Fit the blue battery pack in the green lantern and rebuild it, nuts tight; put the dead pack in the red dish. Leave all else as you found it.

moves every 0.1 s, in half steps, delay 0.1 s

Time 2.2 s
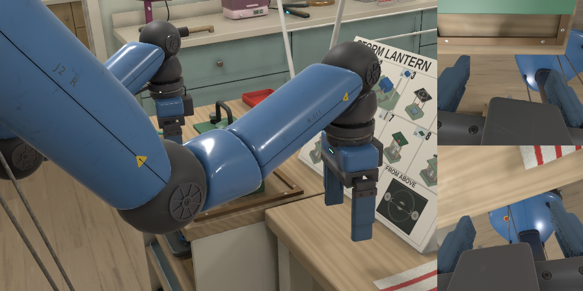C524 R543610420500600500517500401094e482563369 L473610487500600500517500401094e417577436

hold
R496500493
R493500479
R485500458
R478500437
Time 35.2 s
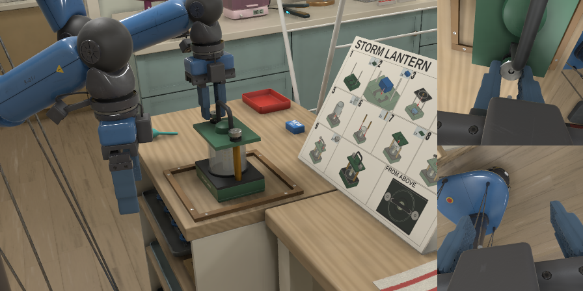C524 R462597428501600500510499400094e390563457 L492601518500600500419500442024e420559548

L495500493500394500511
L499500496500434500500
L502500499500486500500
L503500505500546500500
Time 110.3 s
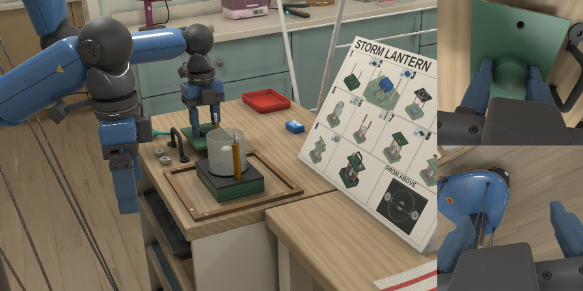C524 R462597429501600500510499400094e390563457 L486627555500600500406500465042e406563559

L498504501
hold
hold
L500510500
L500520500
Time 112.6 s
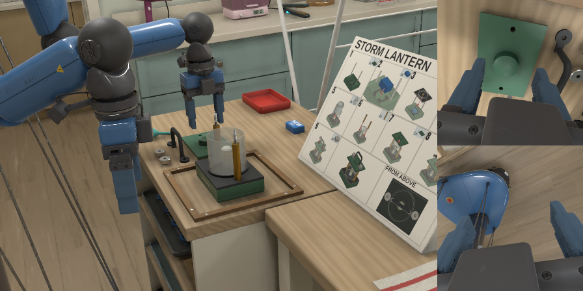C524 R462597429501600499510499400094e390563457 L488615547500600500406500465055e409562557

L514444425
L515442427
L514442428
L512450429
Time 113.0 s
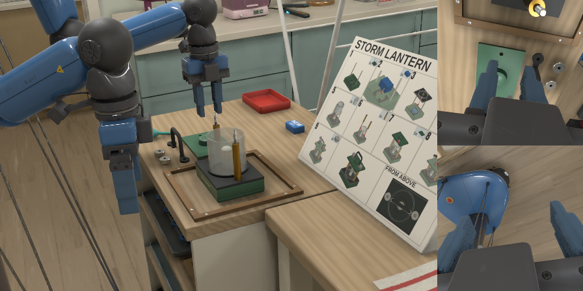C524 R462597428501600500510499400094e390563457 L491602530500600500406500465030e417560552

L511462434
L510480450
L507496468
L503502486
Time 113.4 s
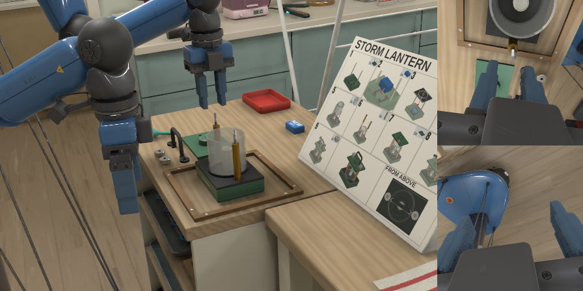C524 R462597428501600500510499400094e390563457 L493595517500600501406500465030e422558547

hold
hold
L500508500
L502522499
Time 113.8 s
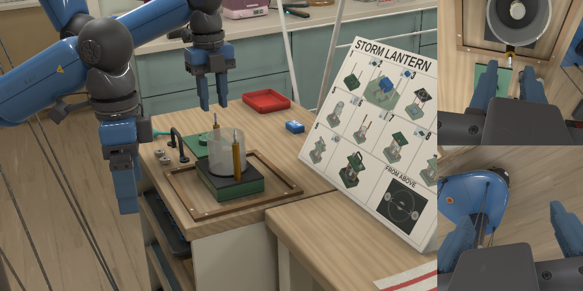C524 R462597429501600500510499400094e390563457 L493596517500600500406500465030e422558547

L500546500
L500566500
L500574500
L500570500
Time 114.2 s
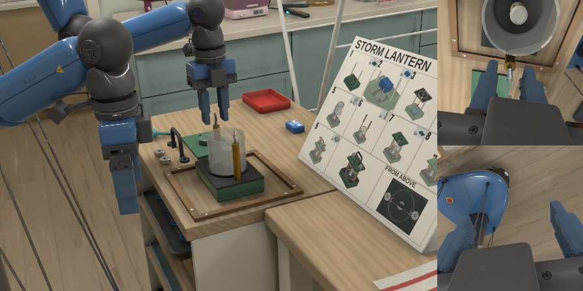C524 R462597428501600500510499400094e390563457 L494607516500600500406500465030e421558547

L498552501
L498532501
L500514500
hold
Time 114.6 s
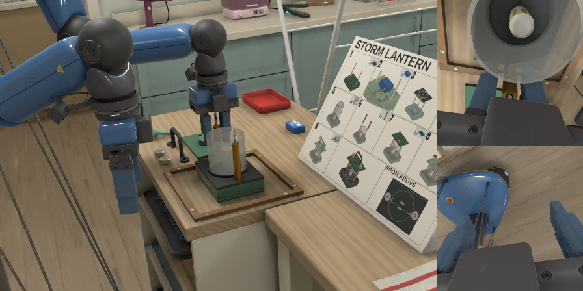C524 R462597429501600500510499400094e390563457 L494618516500600500406500465030e420558548

hold
L498500501500500500470
hold
L500500500
hold
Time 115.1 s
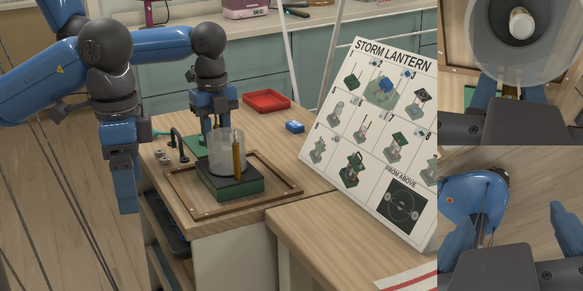C524 R462597429501600500510499400094e390563457 L493618517500600500406500465030e420558548

hold
hold
hold
hold
L500488500
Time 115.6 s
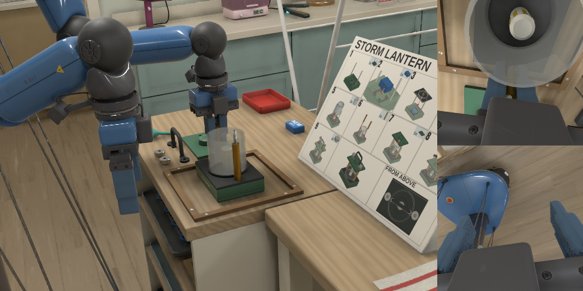C524 R462597428501600500510499400094e390563457 L494618516500600500406500465014e420558548

L500474500
L500456500
L500438500
L499428498
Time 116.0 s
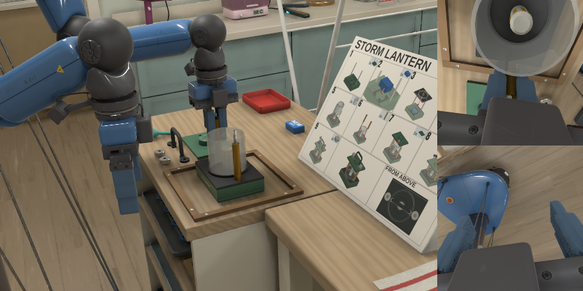C524 R462597428501600500510499400094e390563457 L494610516500600500406500465014e420558547

L499426498
L500428500
L500432500
L498450501498500497500
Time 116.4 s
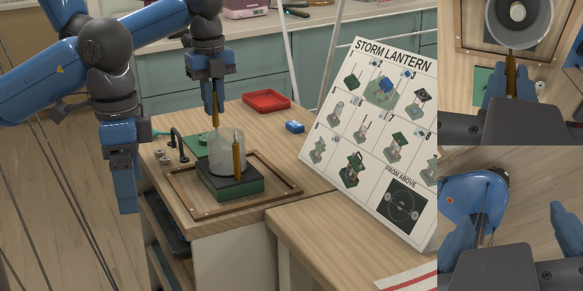C524 R462597428501600500510499400094e390563457 L494594516500600500406500465014e423557546

L498470501497500492500
L498486501
hold
hold
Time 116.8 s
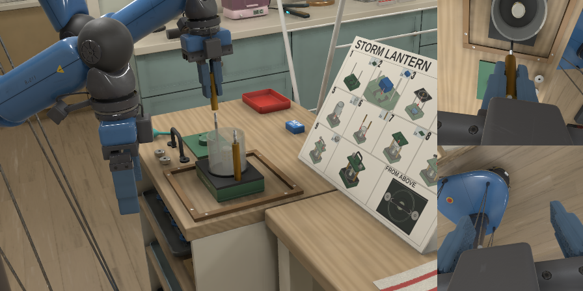C524 R462597429501600500510499400094e390563457 L493588517504600499406503465014e422558547

L500500500
L499500503
L497502514
L494506531
L489520558
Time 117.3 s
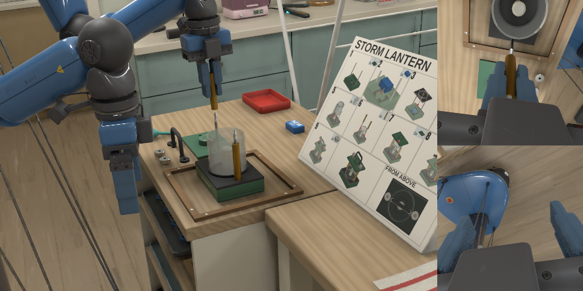C524 R462597428501600500510500400094e390563457 L493589519504600499406503465014e421558548

L486534582501500502500
L484542593
L483544596501500502500
L482544594
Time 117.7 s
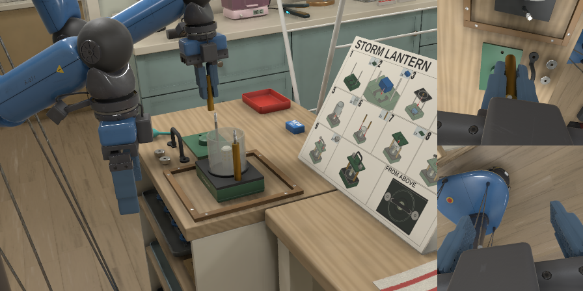C524 R462597429501600500510499400094e390563457 L490597537503600499406502465014e413561555

L482544594501500502500
L483546596
L483546596503500501500
L482546597503500501500
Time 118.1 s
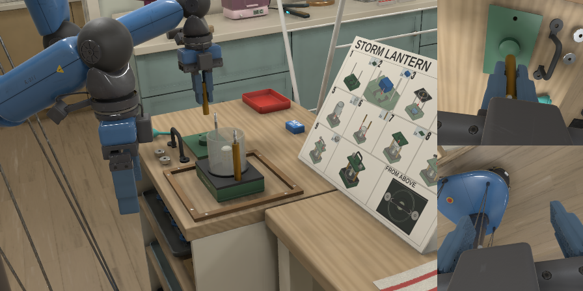C524 R462597428501600500510500400094e390563457 L486607558501600498406501465014e406563560

L483544596
L484544593501500502500
L486540587
L491528564503500501500
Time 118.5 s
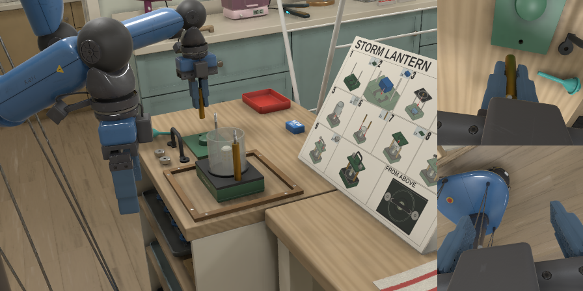C524 R462597429501600500510499400094e390563457 L482617579500600499406500466014e404563563

L494516541
L498506518503500501500
hold
hold
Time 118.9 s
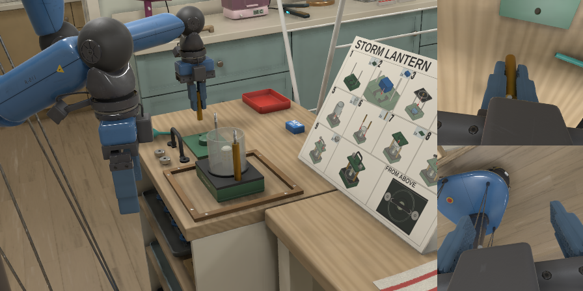C524 R462597429501600500510499400094e390563457 L481620587500600500406500466014e404563564

hold
L500510500
L500518500
L500524500
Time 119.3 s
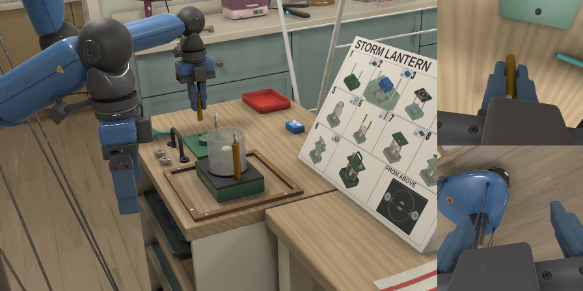C524 R462597428501600500510499400094e390563457 L481622586500600500406500466014e404563564

L500526500
L502520499
L500510500500500500516
L500504500
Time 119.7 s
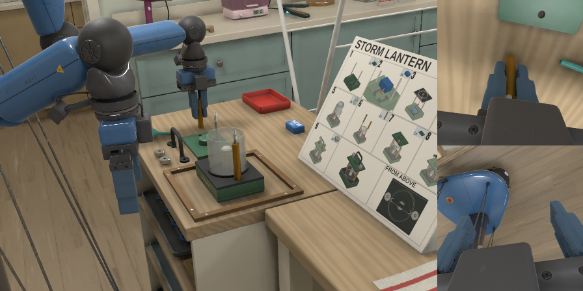C524 R462597429501600500510499400094e390563457 L481627586500600500406500466014e405563564

hold
hold
hold
hold
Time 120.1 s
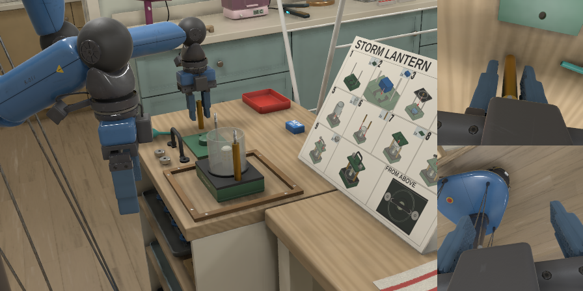C524 R462597428501600500510499400094e390563457 L481627586500600500406500466030e405563564

hold
hold
L500486500
L500468500
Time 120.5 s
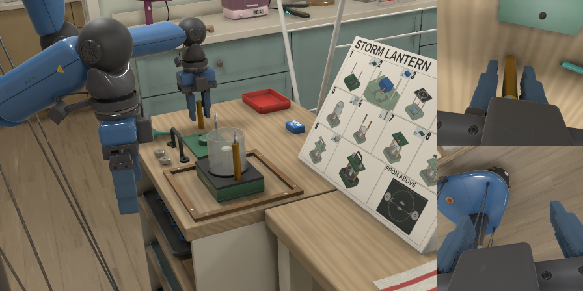C524 R462597428501600500510499400094e390563457 L481626586500600500406500466030e405563564

L500444500
L501424497
L506424474
L513436445
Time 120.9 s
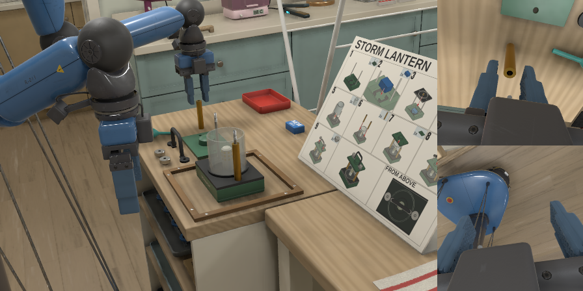C524 R462597429501600500510499400094e390563457 L482611584500600500406500466030e405563564

L519454422
L522470408
L523478402
L523478402
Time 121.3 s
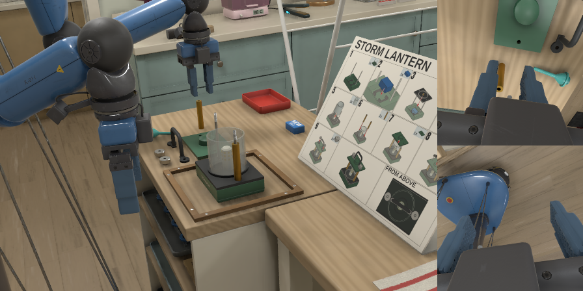C524 R462597428501600500510499400094e390563457 L486603565500600501406500466030e409562561

L522478400
L523478399
L525476401
L525476401
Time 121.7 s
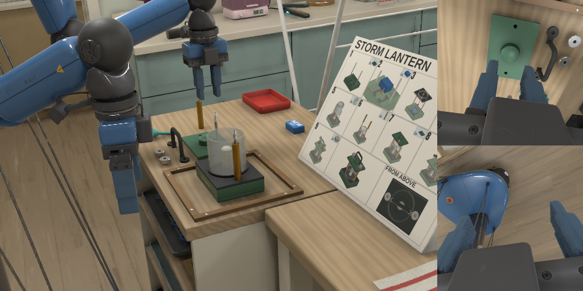C524 R462597429501600499510499400094e390563457 L491598543500600501406500466030e416561556

L522478400
L522480400
L523484402
L523490399
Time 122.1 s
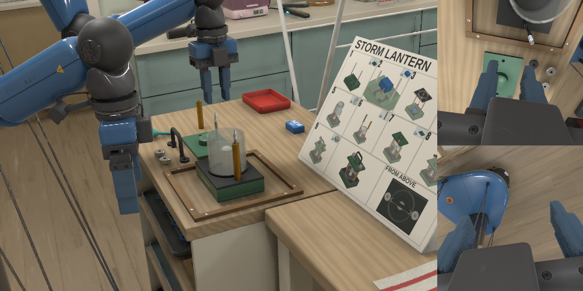C524 R462597428501600499510499400094e390563457 L497594521500600501406500465030e425557547

L523498399
L523502399
L522504405
L521504413
